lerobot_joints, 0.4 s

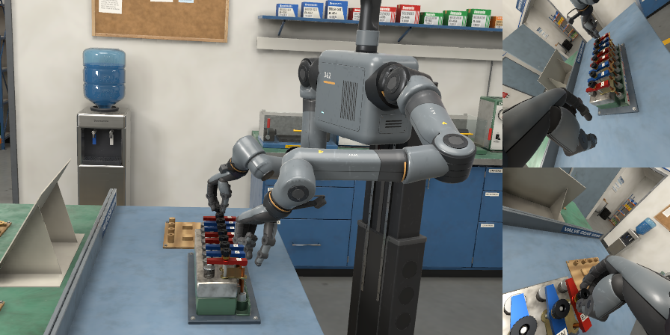R joints -5 -1 -34 106 -41 -111 94, 417 -168 181, -2 -1 -100, 27 -96 0, 17, tips 17 30 124, 25 63 125, 6 63 125, -14 42 57. L joints 15 64 -24 103 90 -58 -60, 539 299 217, 17 4 -98, -25 97 0, 13, tips 16 -26 123, 25 -67 125, 6 -43 74, -13 -40 67. Torso joints 891. Base. Camera 1129 1417 719, -44 -87 -23, -89 45 5
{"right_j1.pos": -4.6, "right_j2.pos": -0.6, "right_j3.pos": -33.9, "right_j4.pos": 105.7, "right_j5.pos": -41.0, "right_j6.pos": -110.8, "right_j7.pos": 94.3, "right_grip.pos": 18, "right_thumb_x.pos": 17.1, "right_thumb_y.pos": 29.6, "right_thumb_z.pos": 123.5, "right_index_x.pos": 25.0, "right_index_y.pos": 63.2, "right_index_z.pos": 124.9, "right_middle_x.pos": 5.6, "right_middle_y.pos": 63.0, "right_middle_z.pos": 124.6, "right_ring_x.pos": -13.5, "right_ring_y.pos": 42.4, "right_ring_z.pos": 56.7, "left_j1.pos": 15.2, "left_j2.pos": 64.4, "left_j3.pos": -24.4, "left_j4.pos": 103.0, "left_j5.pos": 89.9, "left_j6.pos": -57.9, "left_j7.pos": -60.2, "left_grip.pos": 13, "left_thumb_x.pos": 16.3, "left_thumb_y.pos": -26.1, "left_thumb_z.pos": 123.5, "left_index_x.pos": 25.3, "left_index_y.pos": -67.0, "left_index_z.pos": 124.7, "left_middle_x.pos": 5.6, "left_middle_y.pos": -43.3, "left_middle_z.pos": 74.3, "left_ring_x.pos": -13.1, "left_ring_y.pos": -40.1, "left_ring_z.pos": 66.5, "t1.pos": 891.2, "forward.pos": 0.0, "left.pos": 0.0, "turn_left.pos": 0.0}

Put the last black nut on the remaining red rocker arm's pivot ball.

{"right_j1.pos": -5.2, "right_j2.pos": 0.2, "right_j3.pos": -34.2, "right_j4.pos": 106.4, "right_j5.pos": -40.7, "right_j6.pos": -110.0, "right_j7.pos": 93.7, "right_grip.pos": 20, "right_thumb_x.pos": 17.1, "right_thumb_y.pos": 28.6, "right_thumb_z.pos": 123.5, "right_index_x.pos": 25.0, "right_index_y.pos": 64.2, "right_index_z.pos": 124.8, "right_middle_x.pos": 5.6, "right_middle_y.pos": 65.3, "right_middle_z.pos": 124.8, "right_ring_x.pos": -13.3, "right_ring_y.pos": 42.0, "right_ring_z.pos": 56.9, "left_j1.pos": 15.2, "left_j2.pos": 64.4, "left_j3.pos": -24.4, "left_j4.pos": 103.1, "left_j5.pos": 89.9, "left_j6.pos": -57.9, "left_j7.pos": -60.1, "left_grip.pos": 13, "left_thumb_x.pos": 16.4, "left_thumb_y.pos": -26.1, "left_thumb_z.pos": 123.5, "left_index_x.pos": 25.2, "left_index_y.pos": -66.6, "left_index_z.pos": 124.7, "left_middle_x.pos": 5.6, "left_middle_y.pos": -43.3, "left_middle_z.pos": 74.5, "left_ring_x.pos": -13.2, "left_ring_y.pos": -40.4, "left_ring_z.pos": 66.2, "t1.pos": 891.1, "forward.pos": 0.0, "left.pos": 0.0, "turn_left.pos": 0.0}
